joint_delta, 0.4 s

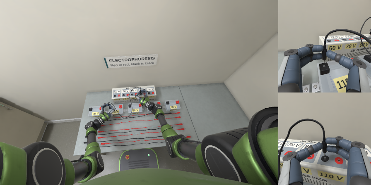R joints -6 5 61 109 -50 -33, 648 -70 970, 98 21 0, 21 -98 6, 7, tips 0 -13 128, 12 11 130, -12 11 130. L joints 25 -2 61 93 -80 -34, 551 220 933, 97 -26 -1, -26 -96 -6, 6, tips 0 12 127, 12 -11 130, -12 -12 131. Torso joints 782. Base. Camera 103 -6 1775, 55 -5 -84, -9 -100 0

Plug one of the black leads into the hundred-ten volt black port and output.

R501514454527487448493t500502499i500497499m500498499 L502517447507495453494t500498499i500502499m500502499 B500500500
